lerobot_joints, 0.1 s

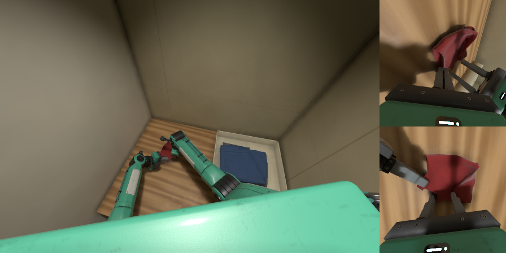R joints 24 -9 -26 55 9 -71 -50, 590 20 40, 10 16 -98, 97 -25 5, 42. L joints 8 0 -5 66 53 -58 11, 561 82 27, 30 -69 -65, 34 -56 75, 2. Torso joints 921. Base. Head -9 52. Camera 130 -11 905, 61 -9 -79, -15 -99 0
{"right_j1.pos": 23.7, "right_j2.pos": -9.2, "right_j3.pos": -26.3, "right_j4.pos": 55.2, "right_j5.pos": 8.5, "right_j6.pos": -71.4, "right_j7.pos": -50.0, "right_grip.pos": 38, "left_j1.pos": 8.2, "left_j2.pos": 0.5, "left_j3.pos": -4.8, "left_j4.pos": 65.7, "left_j5.pos": 52.8, "left_j6.pos": -58.4, "left_j7.pos": 10.5, "left_grip.pos": 2, "t1.pos": 920.8, "forward.pos": 0.0, "left.pos": 0.0, "turn_left.pos": 0.0, "pan.pos": -8.6, "tilt.pos": 51.7}

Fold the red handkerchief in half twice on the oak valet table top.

{"right_j1.pos": 24.2, "right_j2.pos": -8.6, "right_j3.pos": -28.3, "right_j4.pos": 53.6, "right_j5.pos": 9.0, "right_j6.pos": -69.7, "right_j7.pos": -47.5, "right_grip.pos": 38, "left_j1.pos": 8.2, "left_j2.pos": 0.5, "left_j3.pos": -4.8, "left_j4.pos": 65.5, "left_j5.pos": 52.8, "left_j6.pos": -58.3, "left_j7.pos": 10.5, "left_grip.pos": 5, "t1.pos": 921.1, "forward.pos": 0.0, "left.pos": 0.0, "turn_left.pos": 0.0, "pan.pos": -8.5, "tilt.pos": 51.8}
